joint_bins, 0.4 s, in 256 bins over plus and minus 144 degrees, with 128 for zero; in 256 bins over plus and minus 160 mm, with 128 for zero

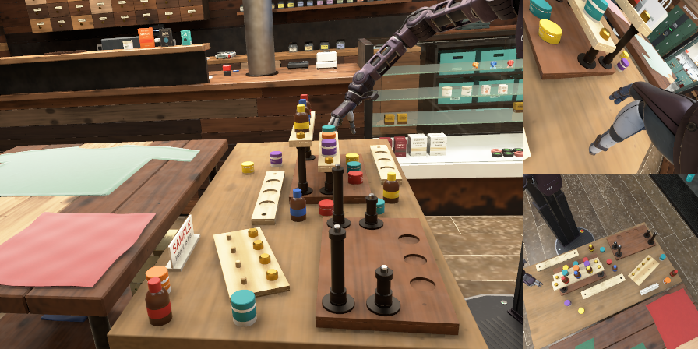R joints 45 79 -90 68 154 -18 -72, 403 -511 65, 0 0 -100, 99 17 0, 79, tips 12 -7 104, 20 85 105, 5 85 105, -8 34 56, -18 33 51. Torso joints 774. Base. Camera 1011 895 477, -19 -92 -34, -97 23 -7

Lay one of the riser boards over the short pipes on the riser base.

128 128 128 128 128 128 128 251 128 128 128 128 128 128 128 128 128 128 128 128 128 128 128 128 176 219 120
